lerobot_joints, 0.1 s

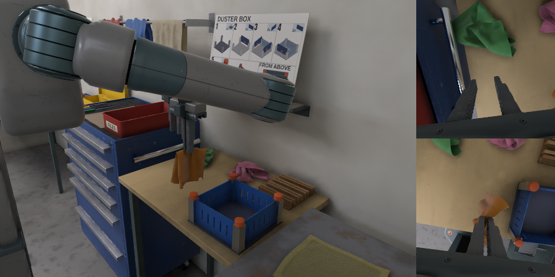R joints 73 22 -87 121 74 -95 88, 454 -36 1032, 0 -1 -100, 17 -99 1, 6. L joints 81 44 -97 113 -102 81 -102, 544 211 1012, 0 0 -100, 13 -99 0, 38. Torso joints 877. Base. Camera -32 -847 1428, 54 77 -36, 82 -57 1
{"right_j1.pos": 72.9, "right_j2.pos": 22.4, "right_j3.pos": -87.1, "right_j4.pos": 120.9, "right_j5.pos": 74.3, "right_j6.pos": -95.2, "right_j7.pos": 87.9, "right_grip.pos": 5, "left_j1.pos": 80.6, "left_j2.pos": 43.5, "left_j3.pos": -96.5, "left_j4.pos": 112.7, "left_j5.pos": -101.8, "left_j6.pos": 80.8, "left_j7.pos": -102.2, "left_grip.pos": 30, "t1.pos": 876.7, "forward.pos": 0.0, "left.pos": 0.0, "turn_left.pos": 0.0}

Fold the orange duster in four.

{"right_j1.pos": 72.9, "right_j2.pos": 22.4, "right_j3.pos": -87.1, "right_j4.pos": 120.9, "right_j5.pos": 74.3, "right_j6.pos": -95.2, "right_j7.pos": 87.9, "right_grip.pos": 4, "left_j1.pos": 80.6, "left_j2.pos": 43.5, "left_j3.pos": -96.5, "left_j4.pos": 112.7, "left_j5.pos": -101.8, "left_j6.pos": 80.8, "left_j7.pos": -102.2, "left_grip.pos": 30, "t1.pos": 876.6, "forward.pos": -0.2, "left.pos": 0.1, "turn_left.pos": 0.0}
